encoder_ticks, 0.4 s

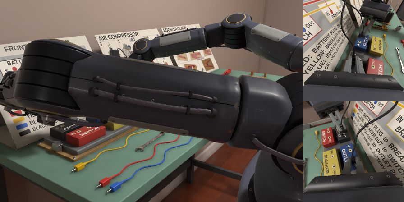R joints 18 71 44 55 -21 53 -69, 679 -53 65, 18 68 -71, 97 -26 -1, 13. L joints 27 71 46 56 -9 53 -83, 678 101 67, 21 -79 -57, -97 -26 0, 11. Torso joints 524. Base. Camera 16 619 374, 56 -77 -30, -81 -58 0
2257,2851,2552,2669,1805,2652,1260,13,2354,2854,2569,2683,1944,2655,1098,11,524,0,0,2048

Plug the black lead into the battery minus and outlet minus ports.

2254,2847,2547,2672,1802,2653,1266,24,2351,2849,2563,2688,1939,2651,1105,24,525,0,0,2048
